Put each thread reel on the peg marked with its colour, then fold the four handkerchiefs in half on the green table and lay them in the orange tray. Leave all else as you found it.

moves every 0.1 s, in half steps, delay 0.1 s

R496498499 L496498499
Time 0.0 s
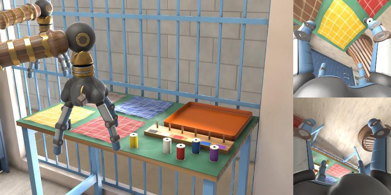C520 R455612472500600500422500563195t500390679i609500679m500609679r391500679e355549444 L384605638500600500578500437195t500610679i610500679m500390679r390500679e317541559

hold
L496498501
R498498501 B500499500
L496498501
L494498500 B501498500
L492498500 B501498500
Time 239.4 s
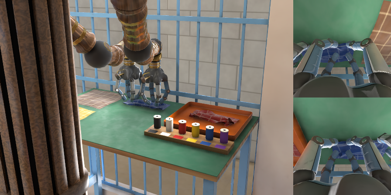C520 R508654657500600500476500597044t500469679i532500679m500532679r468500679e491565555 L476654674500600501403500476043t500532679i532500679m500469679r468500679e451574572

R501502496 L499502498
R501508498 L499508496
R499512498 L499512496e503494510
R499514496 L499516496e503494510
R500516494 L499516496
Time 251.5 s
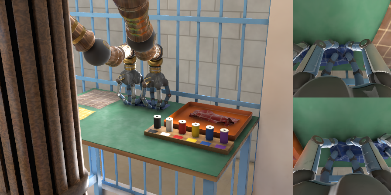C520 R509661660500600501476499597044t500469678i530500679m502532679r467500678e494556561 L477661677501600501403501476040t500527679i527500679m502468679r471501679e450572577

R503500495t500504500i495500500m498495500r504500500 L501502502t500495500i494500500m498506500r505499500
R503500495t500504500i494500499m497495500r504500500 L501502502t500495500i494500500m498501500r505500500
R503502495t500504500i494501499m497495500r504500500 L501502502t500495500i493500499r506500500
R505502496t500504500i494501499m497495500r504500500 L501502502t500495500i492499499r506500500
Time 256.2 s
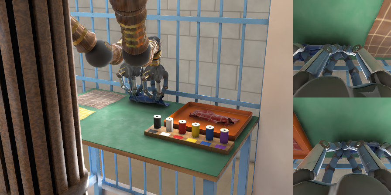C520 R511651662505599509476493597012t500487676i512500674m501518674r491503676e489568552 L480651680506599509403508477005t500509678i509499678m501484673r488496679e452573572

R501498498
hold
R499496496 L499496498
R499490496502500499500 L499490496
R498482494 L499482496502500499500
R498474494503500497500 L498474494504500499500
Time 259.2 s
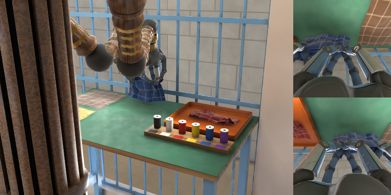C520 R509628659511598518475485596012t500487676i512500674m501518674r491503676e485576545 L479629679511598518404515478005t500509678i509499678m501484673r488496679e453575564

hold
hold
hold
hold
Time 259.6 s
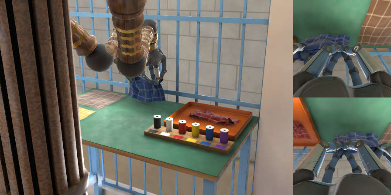C520 R509628659511598518475485596012t500487676i512500674m501518674r491503676e485576545 L479629679511598518404515478005t500509678i509499678m501484673r488496679e453575564

hold
hold
hold
R495498491502500499500 L495498491502500499500
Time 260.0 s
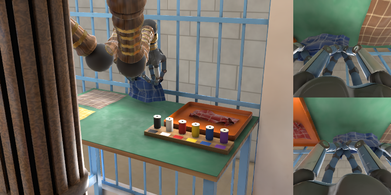C520 R509628659511598518475485596012t500487676i512500674m501518674r491503676e485576545 L479629679511598518404515478005t500509678i509499678m501484673r488496679e453575564

R491498484 L491498484
R487498475503500497500 L485498475504500499500
R481498468503500497500 L483498467503500497500
R476498459503500497500 L478498458503500497500
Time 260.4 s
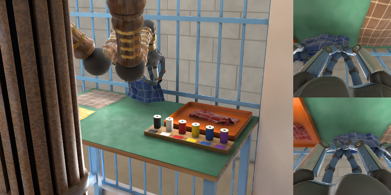C520 R506628655512597520475484595012t500487676i512500674m501518674r491503676e483581539 L476629674512597520404517478005t500509678i509499678m501484673r488496679e450580558

R475498453505500496500 L475498455505500496500e476528457
R473500453505500496500 L471500454505500496500e471528454
R471500454505500496500 L472500452505500496500
R473500453505500496500 L472500452503500497500
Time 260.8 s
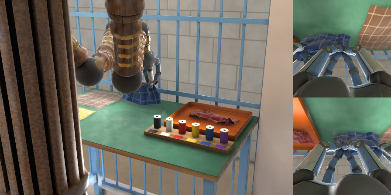C520 R501628645515596524474480595012t500487676i512500674m501518674r491503676e481589527 L470629664515596525404520479005t500509678i509499678m501484673r488496679e442587547

R472500452503500497500 L473500453503500497500
R472500452503500497500 L473500453505500496500e452530461
R473500453505500496500 L470502452505500496500e448530460
R473500453505500496500 L472500452503500497500e439528467
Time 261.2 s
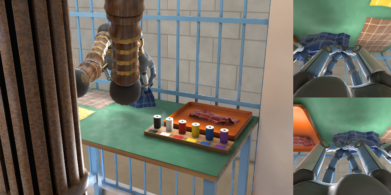C520 R494628635517594528473477594012t500487676i512500674m501518674r491503676e480595516 L464629654518594529405524480005t500509678i509499678m501484673r488496679e429595537

R475500453506502498500 L473500453503500497500e432526471
R477502461504500499500 L476504459
R481506468501500498500 L480508466502500499500e456514477
R484510471501500498500 L484512471502500499500e487504466
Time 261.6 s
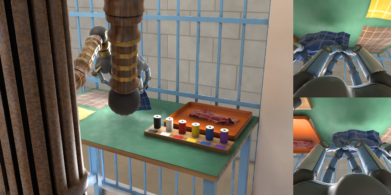C520 R489629626519593531474474593012t500487676i512500674m501518674r491503676e480599506 L458629646519593532406526480005t500509678i509499678m501484673r488496679e415601530

R484516473502500499500 L486516471e504498462
R490520478 L489520474
R494524485498500501500 L492524486
R499528496496500501500 L496528495496500501500
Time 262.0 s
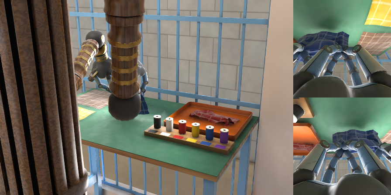C520 R487633622519593532473474593012t500487676i512500674m501518674r491503676e480600501 L456634641519593532406527480005t500509678i509499678m501484673r489496679e415600523

R502530501497500503500 L501530502495500504500
R506530507495500504500 L505530509493500506500
R509528512493500504500 L510528514493500504500
R513526517491500506500 L509526518493500504500
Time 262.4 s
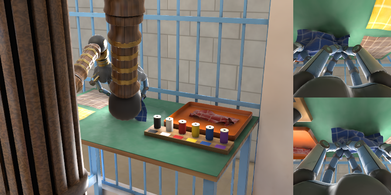C520 R488641624517595527474477594012t500487676i512500674m501518674r491503676e480600503 L457641643516595527405523479005t500509678i509499678m501484673r488496679e414601528

R513524519491500506500 L511526518493500504500
R515522523493500504500 L514524521491500505500
R516520522493500504500 L516520522491500505500
R517518524491500506500 L517518524493500506500
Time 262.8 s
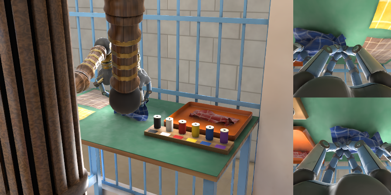C520 R491646629513597521475483595012t500487676i512500674m501518674r491503676e480597511 L460647648513597520404517477005t500509678i509499678m501484673r489496679e423598536

R517520524491500506500 L518518526493500506500
R518520526491500506500 L518518526493500506500
R515518525491500506500 L517518524493500504500
R515516525493500504500 L515518523493500504500
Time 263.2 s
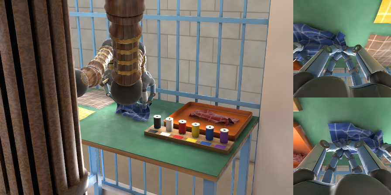C520 R495651635508599513476489596012t500487676i512500674m501518674r491503676e481592521 L464652654509599513403511477005t500509678i509499678m501484673r489496679e434593544

R515518523493500504500e500474546 L515518523493500506500
R513518519493500504500 L514516521493500506500
R511516518493500506500 L513514519493500504500
R513514517493500506500 L511514516493500504500
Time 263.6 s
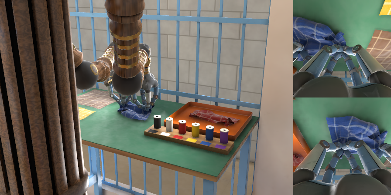C520 R498656640504600507476494597012t500487676i512500674m501518674r491503676e482587531 L467656660505600506403506476005t500509678i509499678m501484673r489496679e441587553

R512514515493500504500 L510514514493500506500
R509512512493500504500 L509514512495500505500
R506508509495500504500 L509510510497500503500
R506506507497500503500 L504508507496500501500
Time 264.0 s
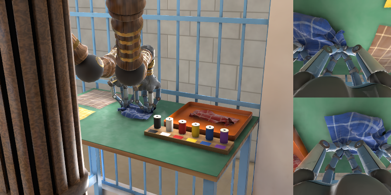C520 R500659643501600501476499597012t500487676i512500673m501518674r491503676e484581538 L469660663501600502403501476005t500509678i509499678m501484673r489496679e444583560

R503506503 L504504505498500501500
R503502503500500500500 L502502501
R502500499 Le510492508
hold
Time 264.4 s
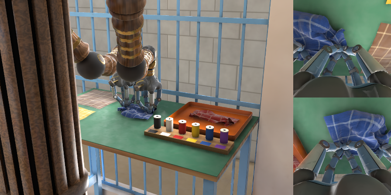C520 R500660644500600500476500597012t500487676i512500674m501518674r491503676e485579541 L469660664501600500403501476005t500509678i509499678m501484673r489496679e446582562

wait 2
Rt500513491i484500488m499482488r523497483 Lt500484488i474501480m499516490r528504479
R501500498t500492499i506500499m499502498r497497496 L500502500t500508497i504501496m499495499r501504493
Rt500470502i530500505m499524504r468497502 Lt500528501i532501501m499473505r468504501
Rt500472502i539501507m499531505r460498503 Lt500534503i536501503m499466507r463503502
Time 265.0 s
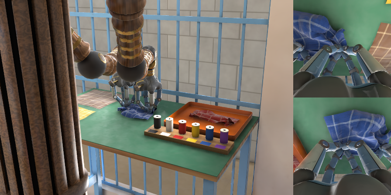C520 R500660644500600500476500597017t500483675i513499672m500519673r489501674e485580541 L469661664500600500403501476011t500513676i511499675m501483672r488498676e446582562

Rt500474502i533500505m500528505r465499504 Lt500525502i537500503m499470506r464501503
Rt500487501i516500502m500514502 Lt500517500m500486502r483500500
Rr494500501 Li509500500
Ri501500500 Li502500500
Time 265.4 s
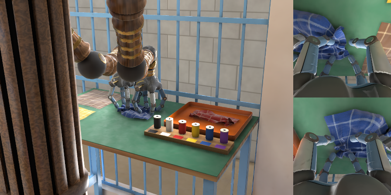C520 R501660644500600500476500597079t500451679i550500679m500549679r451500678e485580540 L469661664500600501403501476077t500547679i550500679m500450679r451500679e446582561

Li499500500
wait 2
R501498498 L498498499
L498498501
R502498499
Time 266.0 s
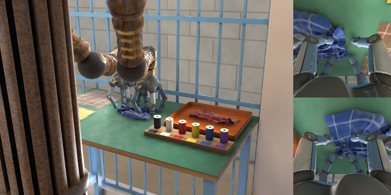C520 R501660644500600500476500597080t500450679i550500679m500550679r450500679e485580541 L469661664500600501403501476080t500550679i550500679m500450679r450500679e446582562

R502498499
R503498497 L499498498
hold
R501498498 L498498501
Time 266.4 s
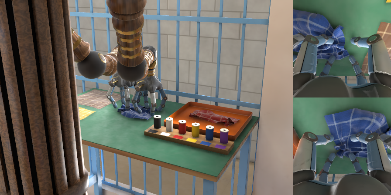C520 R501660644500600500476500597080t500450679i550500679m500550679r450500679e485579541 L469661665501600501403501476080t500550679i550500679m500450679r450500679e446582562

hold
R502498499
L499498498
R503498497 L500498500
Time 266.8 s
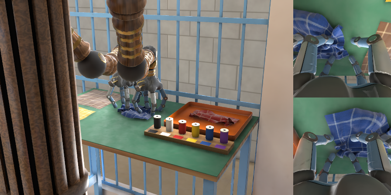C520 R501661645500600500476500597080t500450679i550500679m500550679r450500679e485579541 L469661665501600501403501476081t500550679i550500679m500450679r450500679e446582562

hold
R501498498 L498498499
R501498498 L498498499
R502498499 L498498501
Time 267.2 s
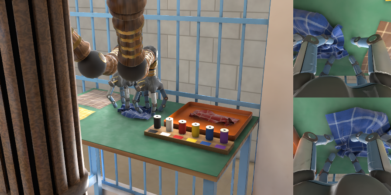C520 R502661645500600500476500597080t500450679i550500679m500550679r450500679e485579541 L469661665500600501403501476081t500550679i550500679m500450679r450500679e446581563

R502498499
hold
R501498498 L499498498
L498498501
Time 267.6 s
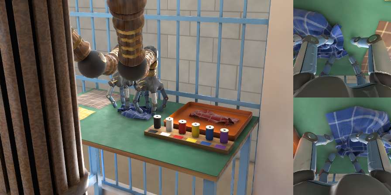C520 R502661645500600500476500597080t500450679i550500679m500550679r450500679e486579541 L468661666501600501403501476081t500550679i550500679m500450679r450500679e446581563

R501498498
hold
hold
R501496498
R501488496502500499500 L499490496502500499500
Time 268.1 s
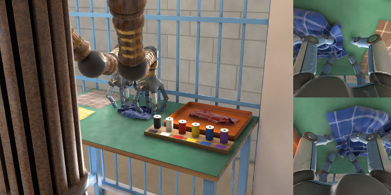C520 R503661645500600500476500597080t500450679i550500679m500550679r450500679e486579541 L468661666501600501403501476081t500550679i550500679m500450679r450500679e446581563

R501478496503500497500 L499480496503500497500
R498470494507500496500 L501468496507500496500
R500464494509500495500 L498462494509500495500t500498500i498500500m500503500r502500500
R503468487509500494500 L495468489509500495500i496500499m500505499r504500499
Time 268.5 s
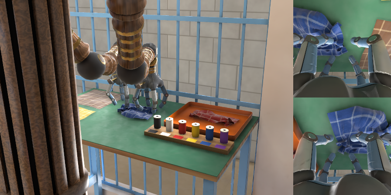C520 R503654644503600505476495597080t500450679i550500679m500550679r450500679e484582537 L468655666503600506403505476080t500550678i550500679m500450679r450500679e445583559

R502476479509500494500 L491478484507500496500t500491498i487500497m500514496r513500497
R500488471507500496500 L487486476507500496500t500497500i497500500m500503500r503500500
R503496464505500496500 L481496470507500496500t500496499i495500499m500505499r505500499
R504500460507500496500 L481500468507500494500t500490497i486500496m500514496r514500496e474522464
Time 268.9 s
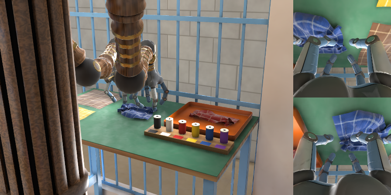C520 R504651639507599511476491597080t500450679i550500679m500550679r450500679e484589528 L465652661506599512403509477066t500544678i542500677m500458678r457500677e439589551

R501500458507500496500 L483500467505500495500t500498501i498500501m500502501r502500501
R501500458505500496500 L483498467505500496500t500500502r499500502
R502500462505500496500 L481500468505500496500t500503502i503500502m500497502r497500502
R502500468505500496500 L485500475505500496500t500494498i491500497m500509497r509500497
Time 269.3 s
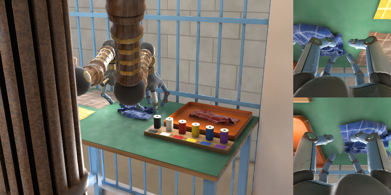C520 R504651629510598517475486596080t500450679i550500679m500550679r450500679e484595516 L461652654510598517404514477059t500541678i538500678m500462678r462500678e431594542

R502500477503500497500 L489500482t500499500i499500500m500501500r501500500
R501498487 L495500489t500495498i494500498m500506498r506500498
L499500496500500500500t500502502i506500503m500493503r494500503
Lm500494502
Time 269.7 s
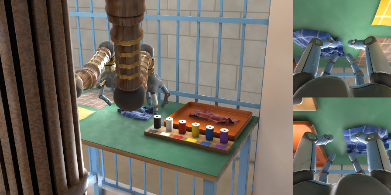C520 R504651627511598518475485596080t500450679i550500679m500550679r450500679e484596512 L460652653511598518404515477051t500537677i534500677m500466677r466500677e427596540

hold
R501500498 L499498496t500501500
R502506499495500504500 L503504495495500504500i501500500
R502514499489500507500 L505512496489500507500
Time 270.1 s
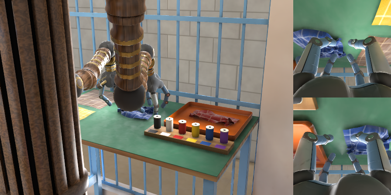C520 R505652627510598516475487596080t500450679i550500679m500550679r450500679e484596513 L460652652510598516404513477059t500540679i539500679m500461679r461500679e428596540

R502516501488500508500 L510516497488500508500
R502516501488500508500 L509516495488500508500
R502514501488500508500 L507514496488500508500
R502514499488500508500 L507512496488500508500
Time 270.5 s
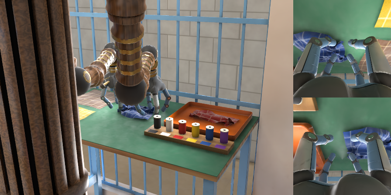C520 R505656628504600506476495597080t500450679i550500679m500550679r450500679e485593520 L462656652504600506403506476060t500540679i540500679m500460679r461500679e435592546

R499514498 L503512495
R499512498497500503500 L501510498497500503500
R499512496 L499510496e513492511
R499510498498500501500 L499510498498500501500
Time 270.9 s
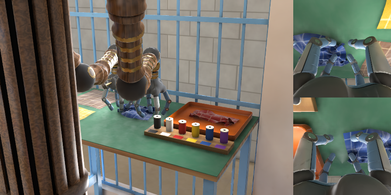C520 R505659628501600502476498597080t500450679i550500679m499549679r450500679e485591523 L463659651501600502403502476060t500540679i540500679m500460679r461500679e437590548

R499512498496500501500 L499512498498500501500
R500512500 L499510498499500502500
L499506498
R501506498500500500500t500503500i498501501m501498500r503500500 Lt500497500i497500500m500502500r503500500
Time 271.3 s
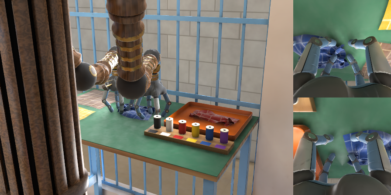C520 R505661628500600501476499597079t500450679i550499678m500549679r450500679e486590525 L463661651500600501403500476060t500540679i539500678m500460679r461500679e438589549

R499506498t500505500i496501501m501496500r506500500 L500502500500500500500t500495500i496500500m500505500r506500500
R496506499m500496500
R496506501t500505500i495501500m500496500r506500499 Lt500495500i499500500m500505500r506500500
R496506501t500505500i495501500m500496500r506500499 Lt500495500m500505500r506500500
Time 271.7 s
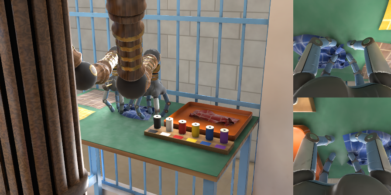C520 R504661628500600500476500597070t500455679i548498679m500545679r454500679e486590525 L463661651500600500403500476049t500534679i539500679m500465679r466500679e439589550

R496506499t500505500i495502500m500496500r506500500 Lt500495500m500505500r506500500
R496506499t500505500i495503500m500495500r505500500 Lt500495500i499500500m500505500r507500499
R496506501t500505500i500503500m501495500r505500500 Lt500495500m500505500r507500499
R496506501t500505500m501495500 Lt500495500m500505500r507500499
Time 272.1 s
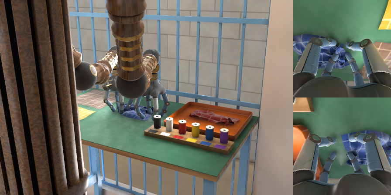C520 R504661629500600500476500597059t500462679i545497679m500540679r458499679e485590526 L463661651500600500403500476037t500528679i538500679m500471679r473500679e438589550

R494506500t500505500m500495500r506501500 Lt500495500m500505500r505500500
R492506500t500505500m500495500 Lt500495500m500506500r505500500
R492506500t500505500m500495500r506502500 Lt500495500m500506500r505500500
R492506500t500505500m500495500 Lt500495500m500507499r506500500
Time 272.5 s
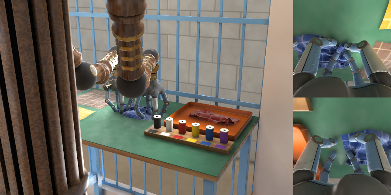C520 R503661629501600501476500597047t500468679i545498678m500535679r460497680e485590526 L463661652501600500403501476027t500521679i538501679m500475680r478500679e439589550

R491506498t500505500m500495500r507503499 Lt500495500m500507499r506500500
R489506499t500505500m500495500r507503499 Lt500495500m500508499r506500500
R490506501t500505500i502502501m500495500r507502499 Lt500495500m500507499r506500500
R492506500t500505500m501495500r505500500 Lt500495500m500508499r506500500
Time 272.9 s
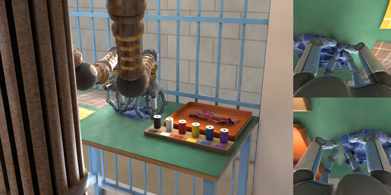C520 R502661630501600500476500597036t500474679i544498678m498529679r467500679e485589526 L463661652501600501403501476016t500515679i538500679m500479680r485500680e438589549

R492506500t500505500m502495500r505500500 L495504497t500495500m500508499r506500500
R492506500t500506500m502494500r505500500 Lt500494500m500509498r507500499
R492506500t500506500m502494500r505500500 Lt500494500m500510498r508500501
R490506501t500507499m501494499r505500500 Lt500493499m500511497r509500500
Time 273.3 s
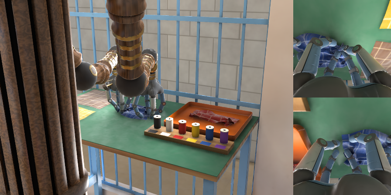C520 R501661630501600500476500597024t500479680i545499679m500523679r474500679e485589527 L463660652501600501403501476009t500511681i538500679m501482682r490499682e438589549

R490508503t500507499m500494499r505500500 Lt500491499m499506497r509501498
R490506503t500506499m500494500r505500500 Lt500488496i492500497m498515492r513501494
R490506503t500506499m500495500r505500500 Lt500480487i477500490m498530482r529501483
R492506502t500506500m500495500r505500500 Lt500472479i466500483m498542471r542502471
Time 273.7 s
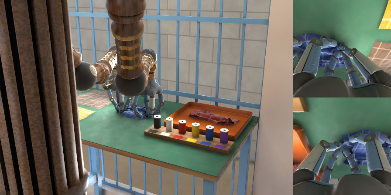C520 R500661631500600500476500597011t500486679i544498678m499517679r478499679e484589528 L463660652500600501403501476006t500508682i529500676m503483682r492498683e438589549

R492506500t500505500m501495500r506501500 Lt500470478i471500484m497544468r546502468
R492506500t500505500m501495500 Li481499489
Rt500505500m501494500r507502499 Li483498490m494540470r545503468
R493508498t500505500m500494500r508502499
